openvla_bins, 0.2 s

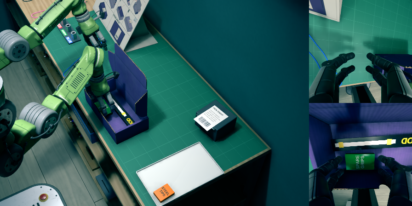R -213 2 1616, 4 65 75, 53 63 -57, 87, tips 19 -51 147, 18 51 147, -18 54 147, -18 -53 147. L -240 -237 1712, 33 73 60, 54 37 -76, 27, tips 19 22 146, 18 -22 146, -18 -22 147, -18 22 147. Base. Camera 2033, 0 -68 -73

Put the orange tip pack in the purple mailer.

128 108 103 128 128 128 148 128 132 128 128 128 128 128 124 128 128 132 128 128 128 128 128 128 128 56 128 128 128 128 128 128 128 128 128 128 128 128 128 128 128
